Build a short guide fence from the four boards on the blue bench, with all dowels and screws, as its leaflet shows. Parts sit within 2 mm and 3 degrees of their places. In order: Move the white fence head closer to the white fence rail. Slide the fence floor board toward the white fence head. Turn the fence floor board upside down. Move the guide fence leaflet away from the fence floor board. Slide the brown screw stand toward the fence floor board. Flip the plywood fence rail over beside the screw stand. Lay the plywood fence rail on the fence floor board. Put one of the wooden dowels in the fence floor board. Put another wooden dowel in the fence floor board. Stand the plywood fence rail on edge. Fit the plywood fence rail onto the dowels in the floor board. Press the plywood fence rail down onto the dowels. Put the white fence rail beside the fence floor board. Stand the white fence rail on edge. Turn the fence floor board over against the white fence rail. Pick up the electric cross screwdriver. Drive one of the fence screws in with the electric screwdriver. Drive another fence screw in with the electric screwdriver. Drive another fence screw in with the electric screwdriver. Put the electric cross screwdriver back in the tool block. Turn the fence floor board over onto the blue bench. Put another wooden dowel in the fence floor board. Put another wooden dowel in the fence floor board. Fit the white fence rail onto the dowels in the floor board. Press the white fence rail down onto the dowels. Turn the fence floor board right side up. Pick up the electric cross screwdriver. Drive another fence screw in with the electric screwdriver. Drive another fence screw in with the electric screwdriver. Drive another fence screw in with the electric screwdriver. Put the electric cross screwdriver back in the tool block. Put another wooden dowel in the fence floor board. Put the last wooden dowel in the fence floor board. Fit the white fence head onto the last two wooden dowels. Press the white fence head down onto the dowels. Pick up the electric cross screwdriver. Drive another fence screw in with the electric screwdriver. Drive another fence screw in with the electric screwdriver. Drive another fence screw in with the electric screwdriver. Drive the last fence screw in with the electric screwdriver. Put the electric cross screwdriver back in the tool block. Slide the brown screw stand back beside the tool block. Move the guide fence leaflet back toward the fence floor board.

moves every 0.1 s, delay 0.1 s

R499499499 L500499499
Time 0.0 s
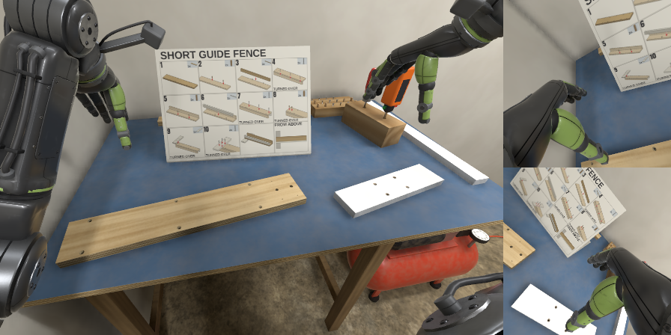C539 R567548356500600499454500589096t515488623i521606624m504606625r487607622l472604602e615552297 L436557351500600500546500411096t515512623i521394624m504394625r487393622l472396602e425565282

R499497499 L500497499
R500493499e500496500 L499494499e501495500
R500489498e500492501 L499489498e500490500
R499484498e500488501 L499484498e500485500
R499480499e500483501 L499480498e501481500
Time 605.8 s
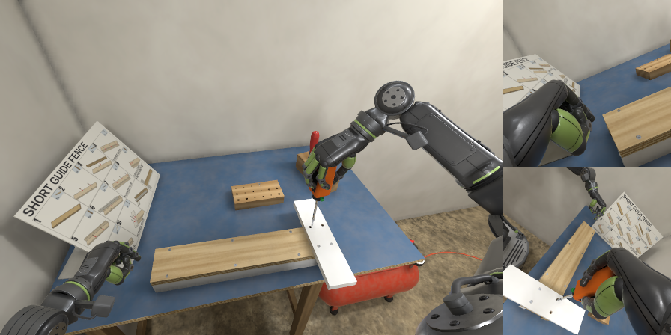C539 R544598353499600501402499478022t504527622i521550620m504577626r488580621l470569610e608574304 L427635327526583549516546413000t521456580i517452624m506456575r490460566l478462559e406623209

R499498499
hold
hold
R500500498
R500502498
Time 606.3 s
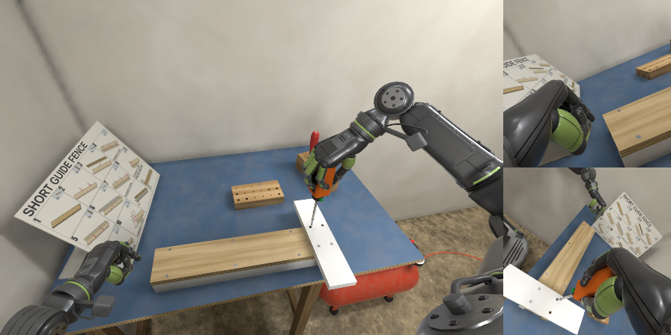C539 R544598353499600502402499479022t504527622i521550620m504577626r488580621l470569610e608574304 L427635327526583549516546413000t521456580i517452624m506456575r490460566l478462559e406623209

R499503498
R499503498
R500503498
R500504499
R500498499500500500500
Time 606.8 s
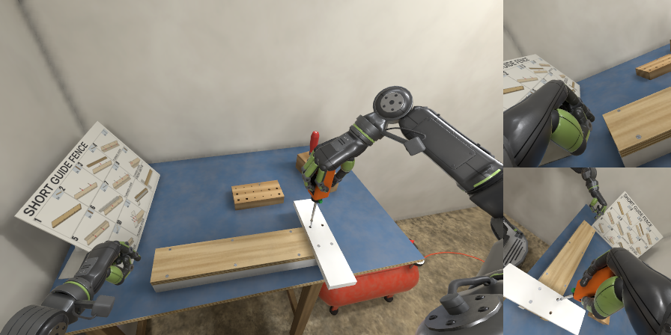C539 R544600353498600502402499478022t504527622i520550619m504577626r488580621l470569610e609575304 L427635328526583549516546413000t521456580i517452624m506456575r490460566l478462559e406623209

hold
hold
hold
hold
hold
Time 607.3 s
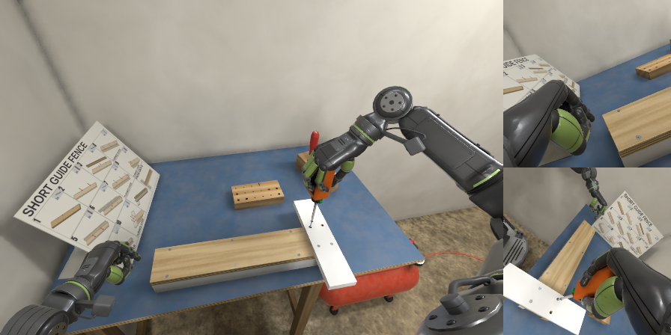C539 R544600353498600502402499478022t504527622i520550619m504577626r488580621l470569610e608575303 L427635327526583549516546413000t521456580i517452624m506456575r490460566l478462559e406623209

R499494498501499500500
R500492498502499500500
R499491497503499500500
R499492497
R499494497
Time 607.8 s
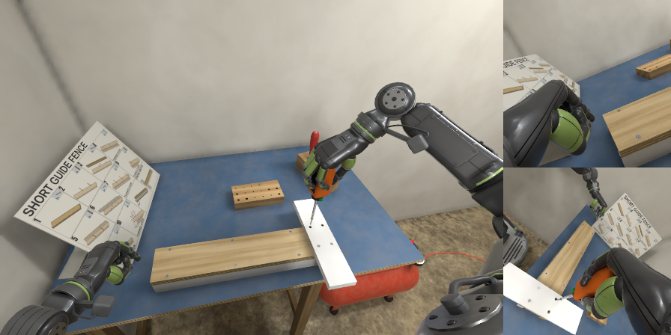C539 R544598353498600505403500477022t504527622i520550619m504577626r488580621l470569610e609574303 L427635327526583549516546413000t521456580i517452624m506456575r490460566l478462559e406623209

R500496498501500501500
hold
hold
R499500499498500500500
R500502500496500500500
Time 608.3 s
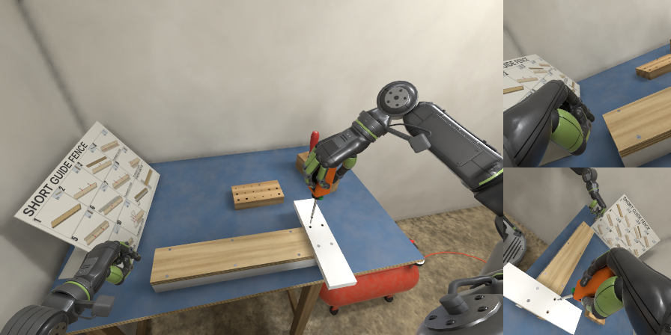C539 R544597353498600505403499477022t504527622i520550619m504577626r488580621l470569610e609573303 L427635327526583549516546413000t521456580i517452624m506456575r490460566l478462559e406623209

hold
hold
hold
R499498498
R499500499
R500502499
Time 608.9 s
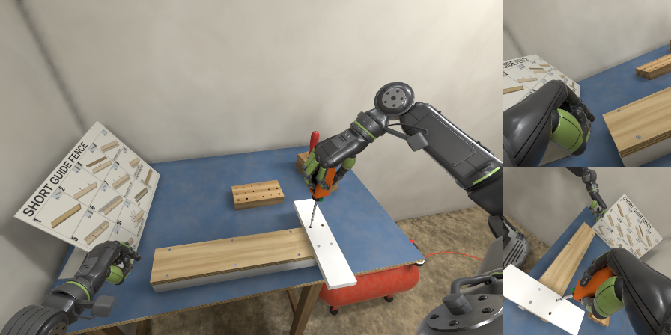C539 R544598353498600501403498477022t504527622i520550619m504577626r488580621l470569610e608574304 L427635327526583549516546413000t521456580i517452624m506456575r490460566l478462559e406623209

R500503499
R500502498
R499503498
R499503498i500499500r500492499l505498499
R499502498
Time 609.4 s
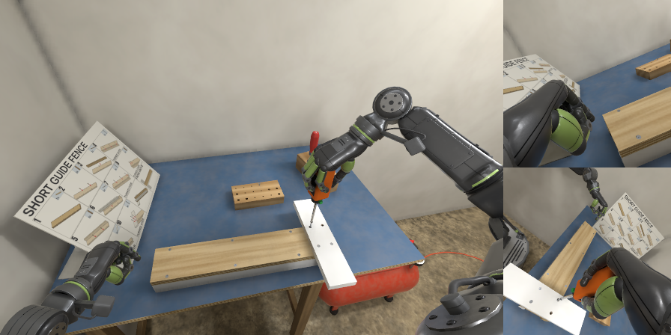C539 R544601353498600501403498477022t504527622i520550619m504577626r488580621l470569610e608575304 L427635327526583549516546413000t521456580i517452624m506456575r490460566l478462559e406623209

R500502499
R500503499
R499503498
R499502498
R500502498
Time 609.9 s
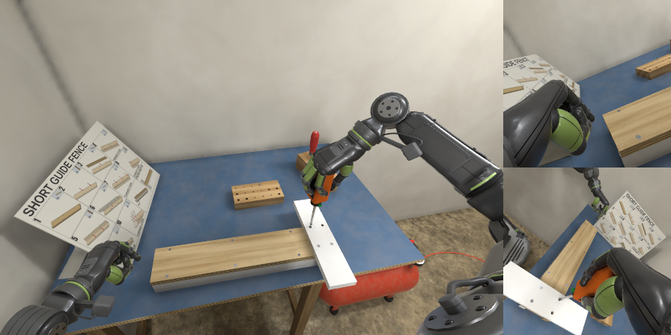C539 R544603353498600501403498477022t504527622i521551620m504577626r487580621l471569609e608576303 L427635327526583549516546413000t521456580i517452624m506456575r490460566l478462559e406623209

R500503498
R499503498
R500498499
hold
hold
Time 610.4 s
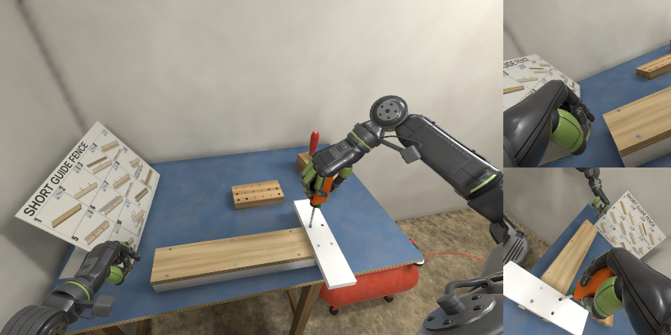C539 R544604353498600502403498477022t504527622i521551620m504577626r487580621l471569609e608576303 L427635328526583549516546413000t521456580i517452624m506456575r490460566l478462559e406623210

R499498498
hold
hold
Rt505540481l504498500
R500500499
